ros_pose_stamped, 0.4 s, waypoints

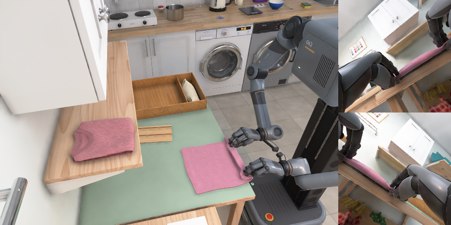R 407 -3 833, 86 5 -51, 51 1 86, 3, tips 17 37 124, 24 56 126, 6 57 126, -13 41 57. L 403 161 833, 86 -2 -51, -51 -1 -86, 2, tips 17 -37 123, 24 -55 125, 6 -56 125, -13 -41 59. Base. Camera 803 715 1699, -10 -76 -64, -98 17 -5
right_pose: {position: {x: 0.4067, y: -0.0034, z: 0.8335}, orientation: {x: 0.602, y: 0.626, z: 0.362, w: 0.339}}
right_gripper: {position: 0.0035}
right_thumb: {thumb_x: 0.0167, thumb_y: 0.0366, thumb_z: 0.1244}
right_index: {index_x: 0.0243, index_y: 0.0564, index_z: 0.1259}
right_middle: {middle_x: 0.0056, middle_y: 0.0569, middle_z: 0.1257}
right_ring: {ring_x: -0.0134, ring_y: 0.0413, ring_z: 0.0574}
left_pose: {position: {x: 0.4032, y: 0.1609, z: 0.8334}, orientation: {x: -0.614, y: 0.616, z: -0.358, w: 0.340}}
left_gripper: {position: 0.0019}
left_thumb: {thumb_x: 0.0166, thumb_y: -0.0373, thumb_z: 0.1232}
left_index: {index_x: 0.0242, index_y: -0.0554, index_z: 0.1250}
left_middle: {middle_x: 0.0056, middle_y: -0.0559, middle_z: 0.1253}
left_ring: {ring_x: -0.0133, ring_y: -0.0406, ring_z: 0.0588}
base: {forward: 0.0000, left: 0.0000, turn_left: 0.000}

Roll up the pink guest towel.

right_pose: {position: {x: 0.4082, y: -0.0044, z: 0.8310}, orientation: {x: 0.600, y: 0.619, z: 0.370, w: 0.347}}
right_gripper: {position: 0.0111}
right_thumb: {thumb_x: 0.0167, thumb_y: 0.0335, thumb_z: 0.1233}
right_index: {index_x: 0.0244, index_y: 0.0616, index_z: 0.1244}
right_middle: {middle_x: 0.0056, middle_y: 0.0608, middle_z: 0.1245}
right_ring: {ring_x: -0.0133, ring_y: 0.0399, ring_z: 0.0672}
left_pose: {position: {x: 0.4045, y: 0.1619, z: 0.8323}, orientation: {x: -0.610, y: 0.609, z: -0.367, w: 0.350}}
left_gripper: {position: 0.0158}
left_thumb: {thumb_x: 0.0169, thumb_y: -0.0302, thumb_z: 0.1234}
left_index: {index_x: 0.0254, index_y: -0.0633, index_z: 0.1239}
left_middle: {middle_x: 0.0056, middle_y: -0.0635, middle_z: 0.1239}
left_ring: {ring_x: -0.0133, ring_y: -0.0405, ring_z: 0.0657}
base: {forward: -0.0002, left: 0.0000, turn_left: 0.000}
